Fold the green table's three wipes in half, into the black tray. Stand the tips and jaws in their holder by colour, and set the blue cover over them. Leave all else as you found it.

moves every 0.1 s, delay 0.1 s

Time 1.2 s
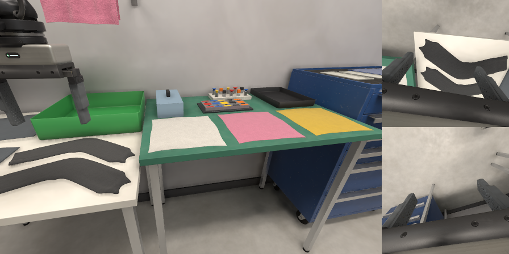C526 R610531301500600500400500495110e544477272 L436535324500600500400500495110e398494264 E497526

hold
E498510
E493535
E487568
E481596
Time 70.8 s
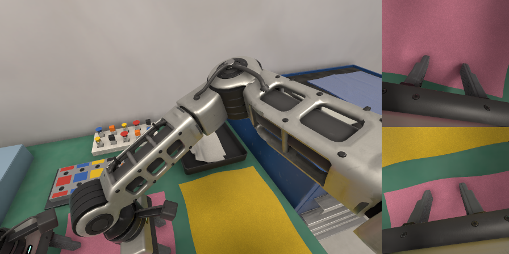C540 R485617287536592511530500404050e519537318 L438617274536593511529500404057e373538220 E480540

hold
R500502501500500501503
hold
R500502500500500500490 L499503500500500500495
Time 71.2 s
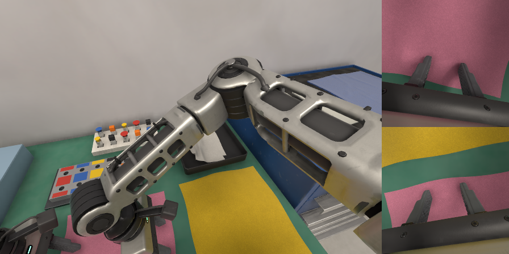C540 R485617287536593511530500404052e520536318 L439617274536593511529500404050e373538220 E480540

R500502500500500500490
R500502501500500500503
hold
R500502500
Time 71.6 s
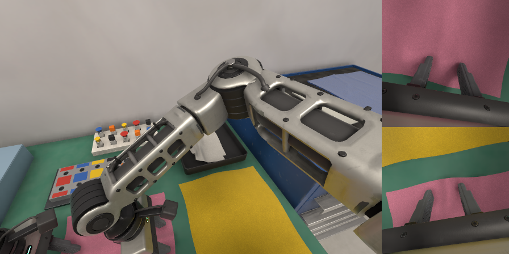C540 R485617287536593511530500405045e520536318 L439617274536592511529500404046e373538220 E480540

R500502500500500500493 L499502501500500501493
hold
hold
hold
R500502500500500500494 L499502500500500500494
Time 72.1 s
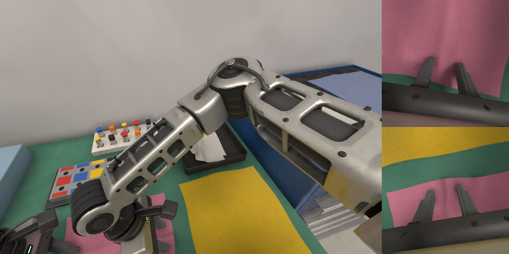C540 R485617287536593511530500404039e520536318 L438617274536593511529500404039e373538220 E480540

hold
hold
R500502500500500500494 L500502499499499500494
hold
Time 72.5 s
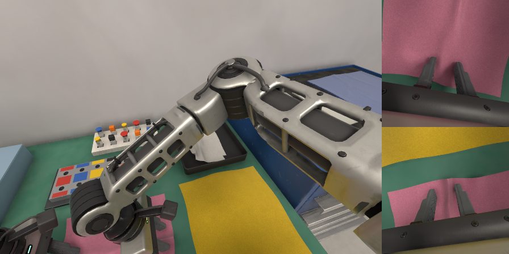C540 R485617287536593511530500405028e519537318 L438616275536593512529501404028e373538220 E480540

hold
R500502501500500500494 L500502499499501500494
hold
hold
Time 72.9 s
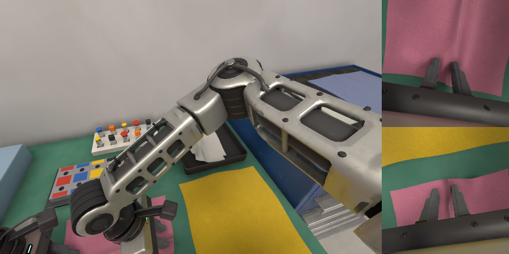C540 R485617287536593511530500405023e519537318 L438616275536593511529500404022e373538220 E480540

L500502498
R500501500500500500494 L500502498500500500495
hold
hold
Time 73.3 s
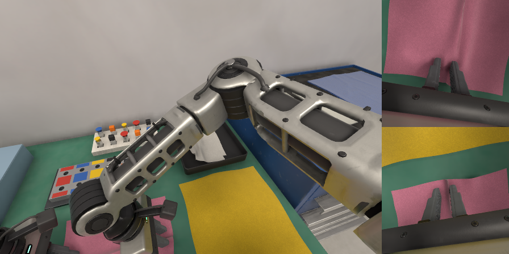C540 R485617287536593511530500404017e520536318 L438616275536593512529501404018e373538219 E480540

hold
R500501500500500500494 L500502498499500500493
hold
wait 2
R500501500500500500496 L500502499499499500496
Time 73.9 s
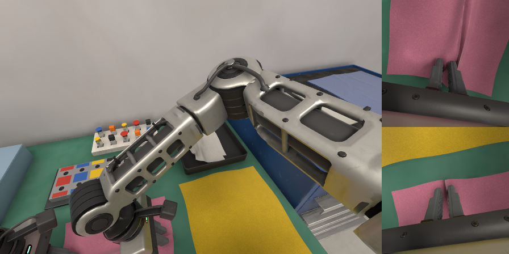C540 R484617287536593511530500404012e519537318 L438616275536593512529501404012e373538219 E480540

hold
R500501500500500500503 L500503498499500500503
hold
hold
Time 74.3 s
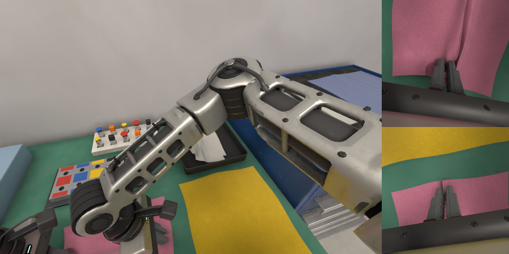C540 R484617287536593511530500404007e519537318 L438616275536592512530501405008e373538219 E480540

R500500500 L500500500500500500500
hold
L500500500500500500497
hold
L500500500500500500507
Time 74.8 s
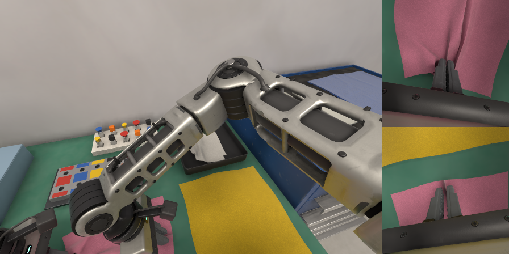C540 R484616287536593511530500404008e519537318 L439616274536592512530501405002e373538219 E480540

hold
hold
R500501500500500500492 L499502500499500500497
L499502501499500501510
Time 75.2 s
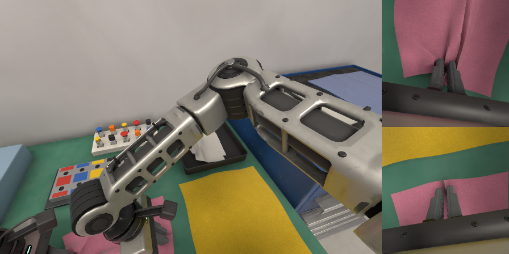C540 R484617287536593511530500404006e519537318 L438617275536592512530500405004e373538219 E480540

hold
R500502501 L500502501
hold
L500502501500500500511
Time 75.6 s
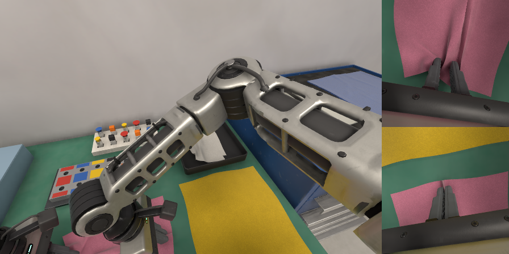C540 R484617287536593511530500404002e519537318 L438617275535593511530500405018e373538220 E480540

hold
L500502500500500500511
hold
L500502500499500500512
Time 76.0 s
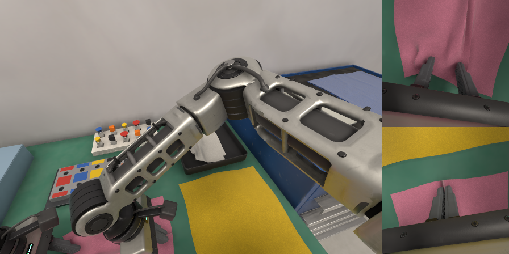C540 R484617287536593511530499404002e519537318 L438617275535593512530501405039e373538220 E480540

hold
L500502500500501500511
hold
L500502499499500500511
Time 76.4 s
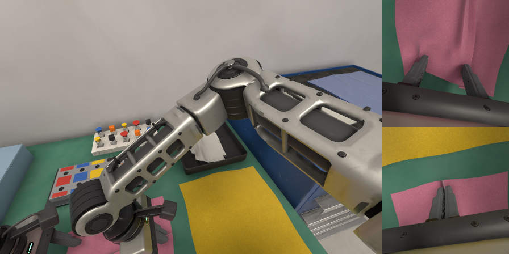C540 R484617287536593511530499404002e519537318 L438616275536593511529501404061e373538221 E480540

hold
L500502499500500500511
L500502500
L499502501500500500511
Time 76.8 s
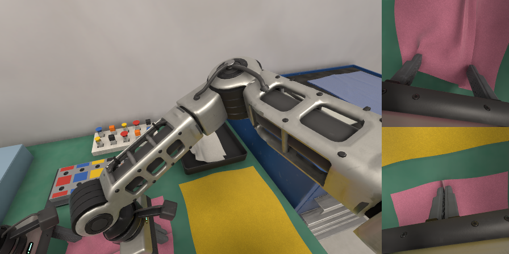C540 R484617287536593511530500404002e519537318 L438616275536593511529500404082e373538221 E480540

hold
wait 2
L500500500
L500490500
L500479500
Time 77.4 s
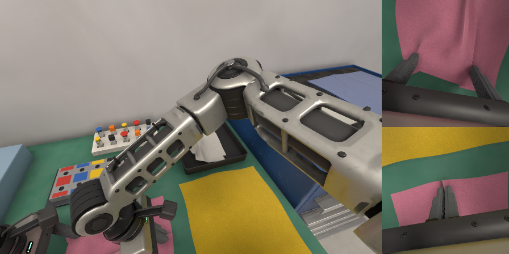C540 R484617287536593511530499404002e519537318 L438616275536593511529500404093e373538220 E480540

L500483500
hold
L500500500
hold
hold
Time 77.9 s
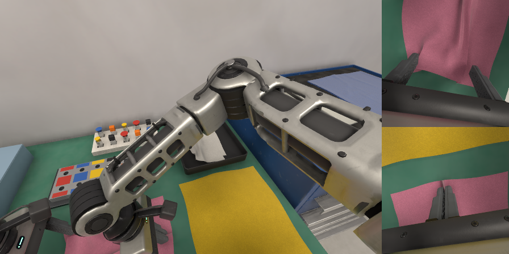C540 R484617287536593511530499404002e519537318 L438610275536593511529500404093e373536219 E480540

hold
L501502499500500500481
L501505498500500500462
L501506497
L500506497500500500473
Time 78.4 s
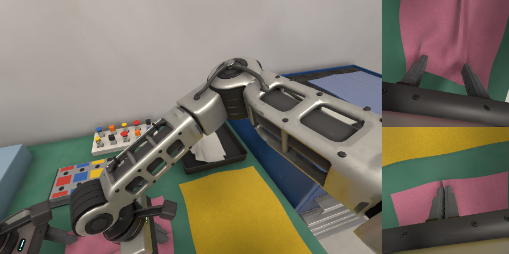C540 R484617287536593511530499404002e519537318 L438612275536593511529500404055e373537218 E480540

L501505497
L501505498
L500505499
L500505500
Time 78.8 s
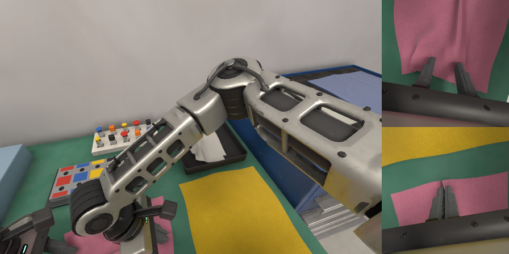C540 R484617287536593511530499404002e519537318 L439614274536593511529500404036e373538218 E480540

L500505500
L500505500
L500505500
L500505500
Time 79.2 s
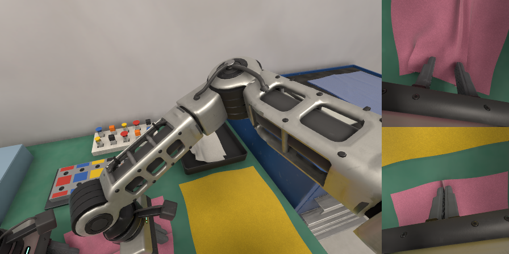C540 R484617287536593511530499404002e519537318 L439616274536593511529500404036e373538219 E480540

hold
hold
hold
L500502500500500500492
hold
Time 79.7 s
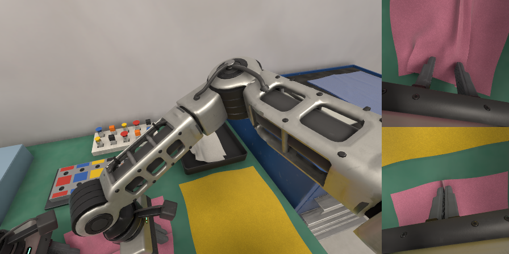C540 R484617287536593511530499404002e519537318 L439617274536593511529500404029e373538219 E480540

hold
hold
L499502500500500500495
hold
hold
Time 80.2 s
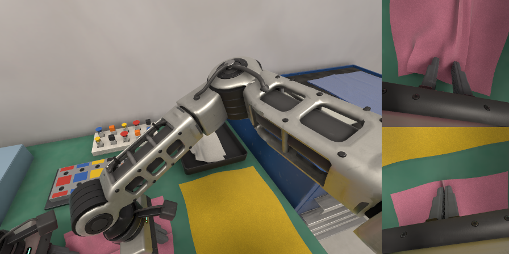C540 R484617287536593511530499404002e519537318 L439617274536593511529500404024e373538219 E480540

hold
L499502501499500500494
hold
hold
hold
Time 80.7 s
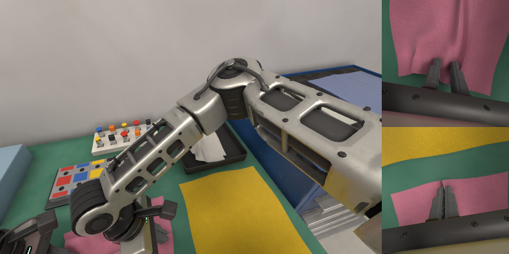C540 R484617287536593511530500404002e519537318 L439617274536593511529500404018e373538219 E480540

hold
hold
L499502500500499500493
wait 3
L500502500500500501494
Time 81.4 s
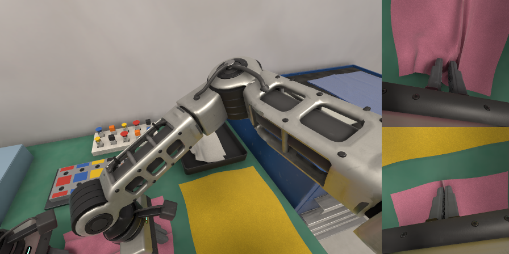C540 R484617287536593511530499404002e519537318 L439616274536593511530500405012e373539219 E480540

L500502500500500501494
hold
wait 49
R500499501 L499500499
R500495501 L499497499
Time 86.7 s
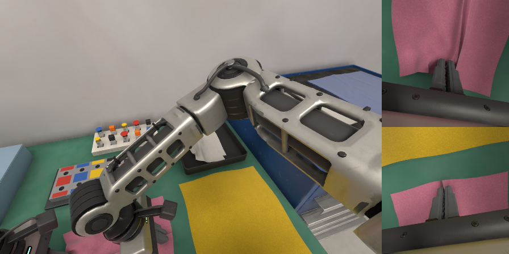C540 R484617287536593511530500404002e519537318 L439616274536593512530501404004e373538219 E480540

R501489500 L500490499500500500495
R501484500 L500483500
R500480500 L500479500
R500477500 L500477500
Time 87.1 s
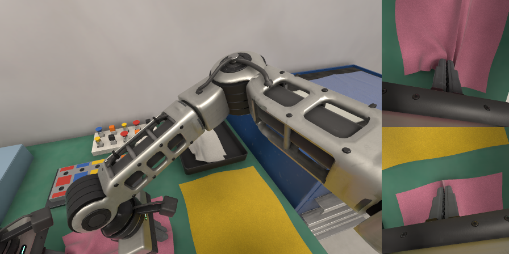C540 R485611287536593511530500404002e521533319 L439611274536593512530501405002e373536216 E480540

R500476500 L500476500
R500476500 L500476500e499490497
R501476500 L500476500
R500476500 L500477500
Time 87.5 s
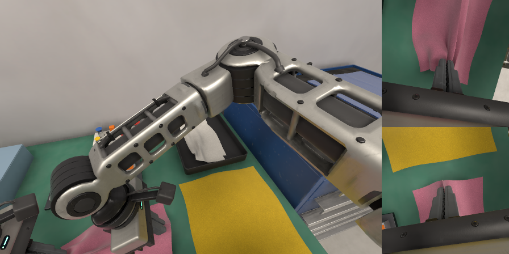C540 R485601287536593511530500405002e523527319 L439601273536593512530501405002e373533214 E480540

R500476500 L500477500
R500476500 L500476500
R501476500 L500476500
R501476500 L500476500
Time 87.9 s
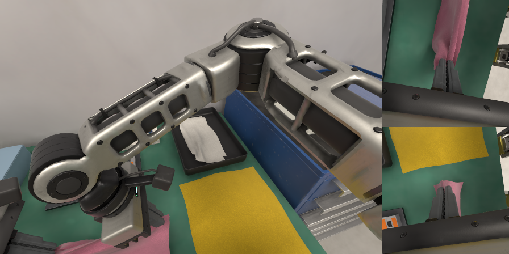C540 R485590287536593511530500404002e524522319 L439590273536593512530501405002e373531212 E480540

R500479500 L500479500
R500482500 L500482500
R500487501 L500487500
R500492500e501493498 L499492501
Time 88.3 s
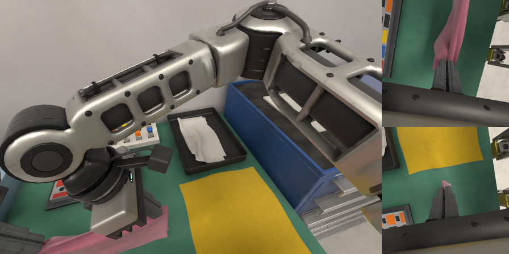C540 R485581287536593511530500404002e525518319 L439581273536593512530501405002e373529212 E480540

R500497500 Le501497501
hold
hold
hold
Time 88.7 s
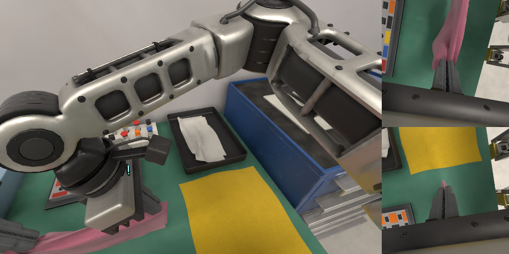C540 R485579287536593511530500404002e525516318 L439579274536593512530500405002e373527212 E480540

L500500499
hold
L500500500
hold
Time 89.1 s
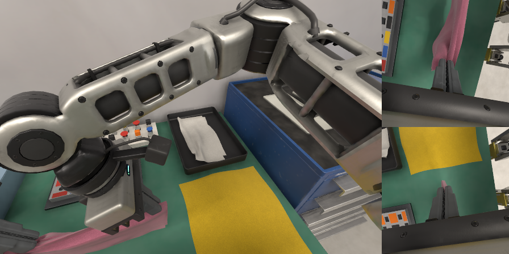C540 R485579287536593511530500404002e525516318 L439579273536593512530500405002e373527212 E480540

hold
hold
hold
hold
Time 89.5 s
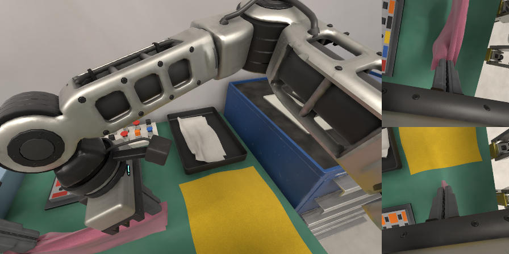C540 R485579287536593511530500404002e525516318 L439579274536593512530500405002e373527212 E480540

hold
hold
hold
hold
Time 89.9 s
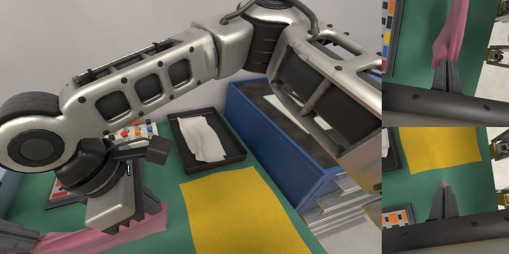C540 R485579287536593511530500404002e525516318 L439579274536593512530500405002e373527212 E480540

hold
hold
R501499504 L501499502499500500500
R501497508500498500500 L502497504499498500500
R502495516500496500500e509489500 L504495508499496500500
